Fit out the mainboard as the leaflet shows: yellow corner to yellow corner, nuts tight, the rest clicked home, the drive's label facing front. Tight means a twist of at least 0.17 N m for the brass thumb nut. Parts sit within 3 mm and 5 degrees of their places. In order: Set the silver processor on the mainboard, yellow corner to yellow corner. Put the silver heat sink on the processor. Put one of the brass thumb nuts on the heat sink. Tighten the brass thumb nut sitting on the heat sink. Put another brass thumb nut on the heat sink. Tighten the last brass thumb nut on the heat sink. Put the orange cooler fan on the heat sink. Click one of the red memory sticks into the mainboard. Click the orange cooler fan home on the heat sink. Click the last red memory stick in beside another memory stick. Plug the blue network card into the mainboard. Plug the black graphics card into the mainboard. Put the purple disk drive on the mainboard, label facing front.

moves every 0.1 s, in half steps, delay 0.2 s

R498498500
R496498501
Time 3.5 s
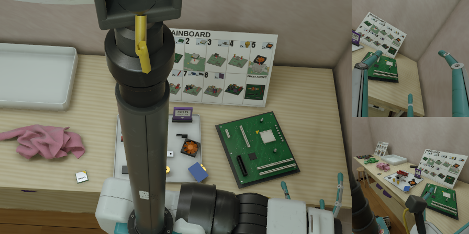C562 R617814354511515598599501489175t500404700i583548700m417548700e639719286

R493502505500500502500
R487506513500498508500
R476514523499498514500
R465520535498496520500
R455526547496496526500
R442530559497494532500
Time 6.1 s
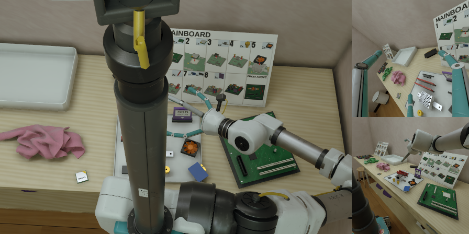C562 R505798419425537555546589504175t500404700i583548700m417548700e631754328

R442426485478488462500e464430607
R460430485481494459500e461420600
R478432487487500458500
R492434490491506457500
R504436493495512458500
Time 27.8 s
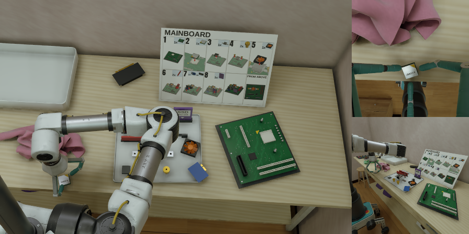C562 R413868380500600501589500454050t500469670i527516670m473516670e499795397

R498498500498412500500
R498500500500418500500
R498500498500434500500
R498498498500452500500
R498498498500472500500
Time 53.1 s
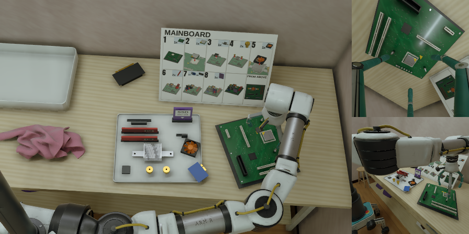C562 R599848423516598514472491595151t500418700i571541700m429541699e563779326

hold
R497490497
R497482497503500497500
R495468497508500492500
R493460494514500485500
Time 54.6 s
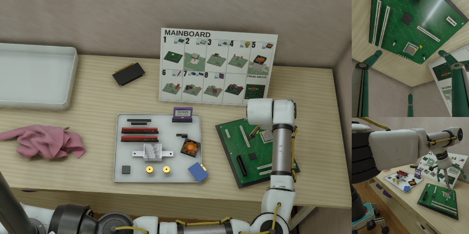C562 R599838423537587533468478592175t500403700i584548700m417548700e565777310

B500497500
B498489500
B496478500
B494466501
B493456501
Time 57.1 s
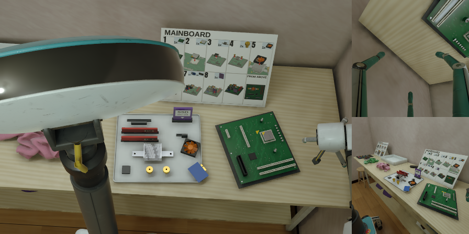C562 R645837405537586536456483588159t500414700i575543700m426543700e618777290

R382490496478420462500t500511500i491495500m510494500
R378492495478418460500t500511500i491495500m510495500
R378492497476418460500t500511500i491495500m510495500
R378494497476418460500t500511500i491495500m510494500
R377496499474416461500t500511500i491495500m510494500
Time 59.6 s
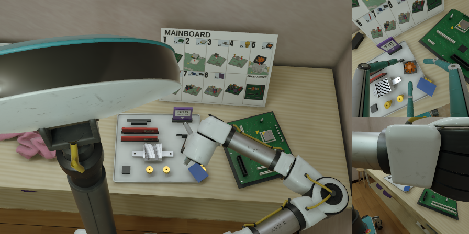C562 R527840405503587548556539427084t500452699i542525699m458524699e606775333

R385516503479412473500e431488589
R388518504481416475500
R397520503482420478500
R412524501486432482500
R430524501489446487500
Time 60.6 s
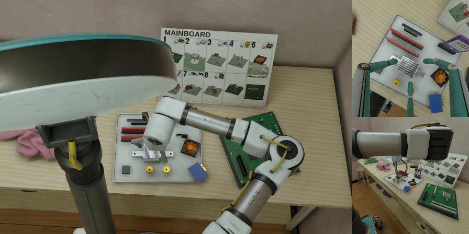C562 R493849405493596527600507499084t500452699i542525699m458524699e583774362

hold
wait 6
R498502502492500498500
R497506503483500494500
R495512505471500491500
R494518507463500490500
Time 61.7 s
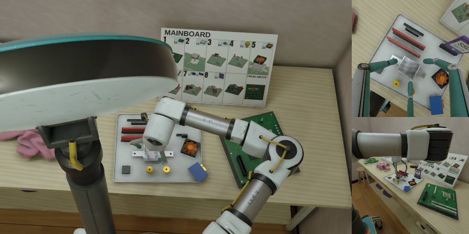C562 R492850405493596526600507501084t500452699i542525699m458524699e582775363

R492522506465500490500
R492528506469500491500
R495530503479500493500
R496530499
R498524500
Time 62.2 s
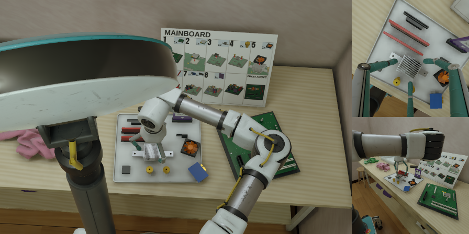C562 R492854405499600505600501500084t500452699i542525699m458524699e574777369

R498516498
R498510500
hold
R498500500500500500500
Rt500503500i498498500m502499500
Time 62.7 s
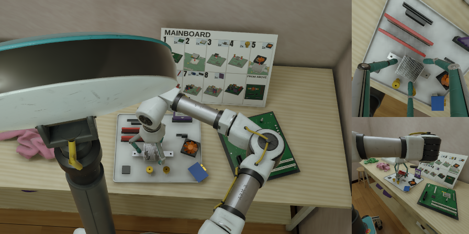C562 R492859405501600500600499500084t500452699i542525699m458524699e572780370

Rt500505500i496497500m504497500
Rt500505500
Rt500505500i496498500m504498500
Rt500505500i496498500m505498500
Rt500505500i496498500
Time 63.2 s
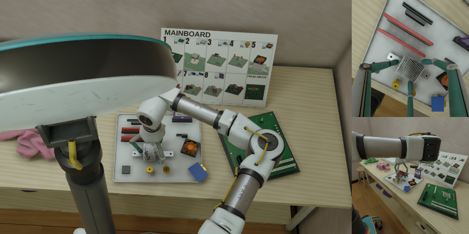C562 R492860405500600500600500500075t500457699i538522699m461522699e572780370

Rt500505500i496498500m504497500
Rt500499500i496498500m504497500
Ri500500501m500499500
Rt500508498i491495498m510495498
Rt500517497i480489495m520489495
Rt500523495i472484492m528485492
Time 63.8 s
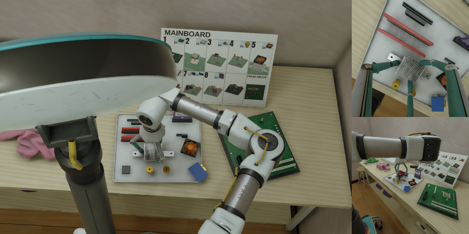C562 R492860405500600500600500500067t500460699i534520700m465519700e572780370

Rt500518496m528486492
R498498498t500514497i472488493m529487492
Ri471490492m529488492
hold
Ri470491492m530489492
hold
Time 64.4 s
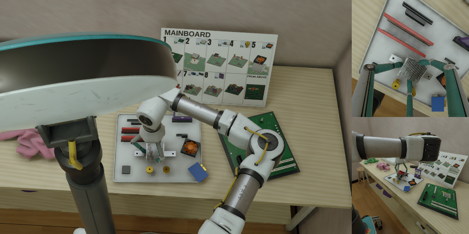C562 R492860405500600500600500500056t500470697i532516699m467516699e572780370

hold
R498492498t500511498i470492493m530491493
R502484498502502500500
R511472498508504502500
R521460499514508501500i469492492m531491492
R541456499528516502500
R564454500540522505500t500509498i470492492m531492492
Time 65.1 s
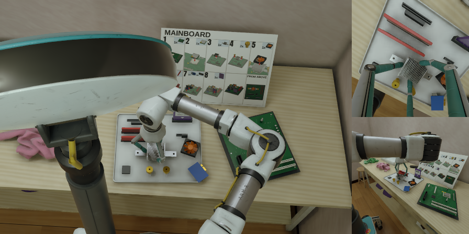C562 R492858405500600501600500499056t500471698i532518699m467517699e573779369

R588458501550530507500i471493493m531493492e602472412
R604462503556536508500t500508498e614478393
R614466505555540510500e611488381
R621470507549542511500i470493492e602500375
R627474510541544509500i470494492e589506377
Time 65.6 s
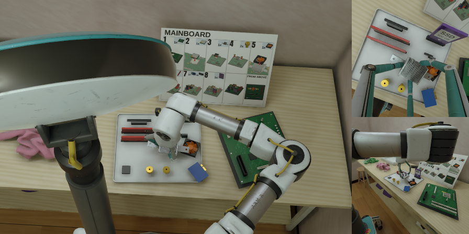C562 R506850408499596528599506484056t500472697i532519699m467518699e589774357

R632476515533544507500t500506499m531493492e573506383
R633478518525546508500e562506391
R637480519517546508500i470493492m532493492e552506397
R639480521510546508500t500505499e542504407
R639482521504546511500i470494492m532494492e533502415
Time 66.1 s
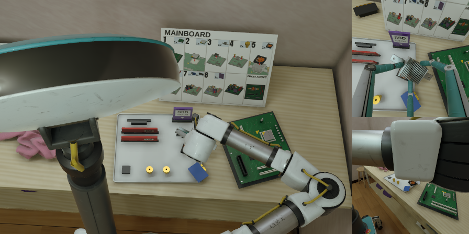C562 R532845412505585553589520459056t500472697i532519699m467519699e606774333

R638482523499548512500t500504499i469494492
R638484523493548515500
R636486524484546517500
R634486526475544521500m533494492
R629490529463542527500
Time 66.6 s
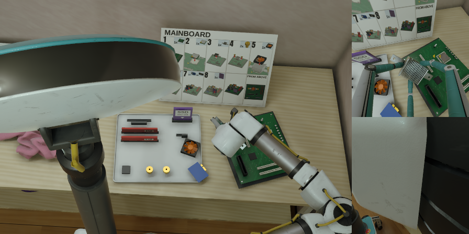C562 R561842417515584552570528434056t500472697i532520699m467519699e613774318

R622494530457540529500
R613500527450538530500e478496563
R599506526450534530500e470498579
R580512520458528523500e468500579
R558518515467520517500e470506569
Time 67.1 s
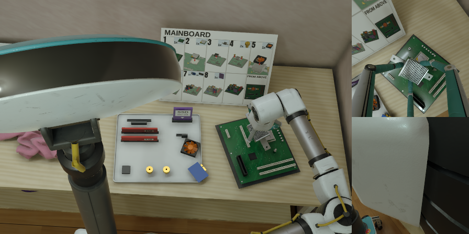C562 R587842421511596524543518411056t500472697i532520699m467520699e612774321

R537518508479514510500t500504500e477508548
R520514502487508505500e483508531
R508508500e490506516
R502504498498502500500
hold
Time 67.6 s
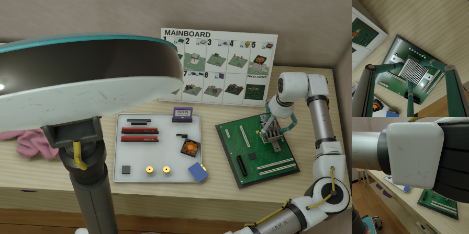C562 R598846423500600501528501404056t500472698i532520699m467520699e607775333

hold
hold
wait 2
R496496501498500500500
R495498505
R492500508496498499500
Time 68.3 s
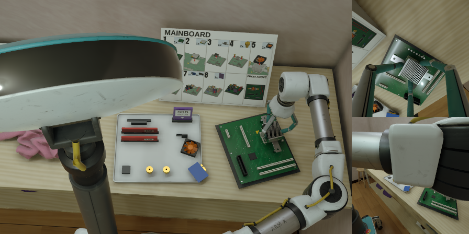C562 R599847423500600500527500404056t500472698i532520699m467520699e606775333

R492502510494498499500
R492502508
R495502505
R496502501
R496502499500500498500
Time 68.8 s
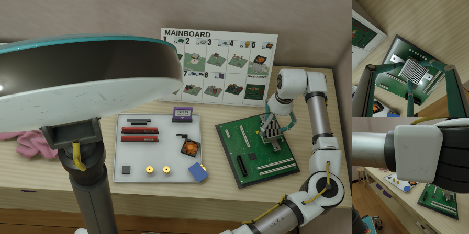C562 R598848424500600497528497404056t500472698i532520699m467520699e604775337

R496502499
R496502499
R498502498
R498502498
R498504498
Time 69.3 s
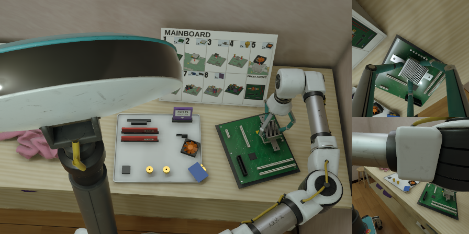C562 R598849425501600497528497404056t500472698i532520699m467520699e604775338

R498506498
R497506497
R497506497
R497504497
R498502498
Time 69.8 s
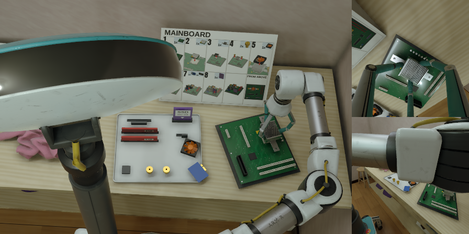C562 R598851425501600497528497404056t500472698i532520699m467519699e604776338

R498502500
R498502500t500503499
R496502499
R497502497
hold
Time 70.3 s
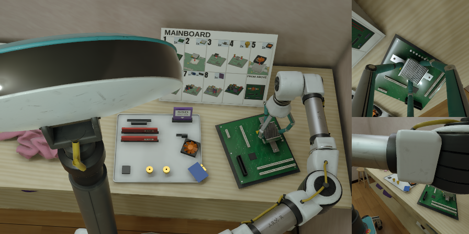C562 R598852425501600497528497404056t500472698i532520699m467519699e604777338

R498498498
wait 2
R498498500t500502500i484497497m516496497
Rt500499500i500500501m500500501
Ri501500500m499501500
R497498497t500498500i501501500m499501500
Rt500498500i501501499m499501499
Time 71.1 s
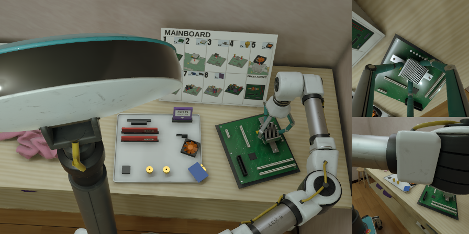C562 R598853425501600497528497404060t500471698i533520700m465520700e604777338

Rt500497500i502502500m499501500
Rt500487501i507504500m494504500
Rt500487501i508504500m494504500
Rt500489501i505502500m496502500
Ri500499500m500499500
R497494497
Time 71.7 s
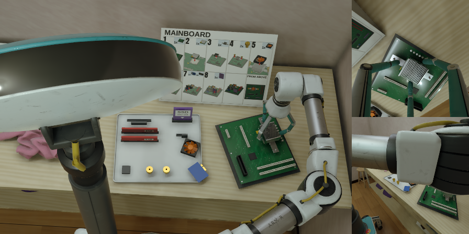C562 R598853425501600497528497404079t500457699i541524699m459524699e604777338

R495488497
R489480493507496497500
R478470489513492497500
R461466481523486491500t500505500i495497500m505498500
R439466472532480485500t500511500i490495500m510495500
R418472463544472479500t500512500i500501500m510494500
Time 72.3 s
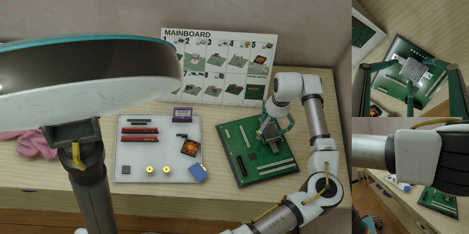C562 R597851424502600500530499404079t500455699i540523699m460523699e605776335

R397476456551466475500t500512500m510494500
R380480450551462475500t500499500i497501499m500499500
R372484449547460474500t500503499i488495499m505497499
R370488448538458476500t500510498i485491498m512493497
R368492448529456480500t500502500i499499500m502499500e507498477
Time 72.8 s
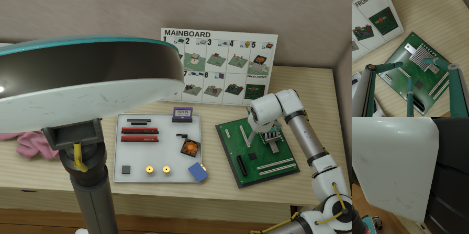C562 R585847420513596525545517413062t500469699i543525700m472516699e612775319

R366496447519456482500t500502501i500500501m502499501e499498504
R364498449512454484500i498499501e490494524
R364498449501454486500i490494501
R363498451492454488500i490494500
R363498453484454490500t500502500i498499500m503499500
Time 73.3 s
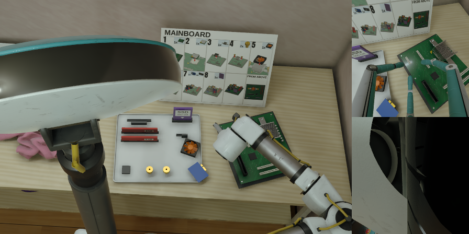C562 R557844411515584552574525438050t500473699i535520699m477513699e613775317

R365498455475454492500t500508499i494497498m509495498
R364500457469452493500t500499500i496498500m499501500e449486597
R364502459464452494500t500497500e440484603
R364504459461452493500
R363510461456452494500
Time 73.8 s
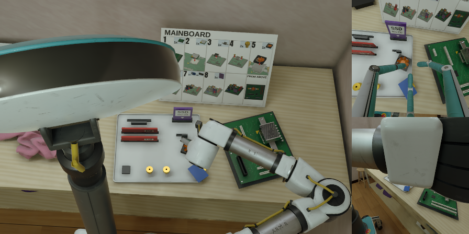C562 R532845403506588548590516459034t500478699i525514699m483510698e606773333

R367514462454454494500
R373520465452456493500
R386524468459460493500
R405528475464466494500
R431528480474474496500
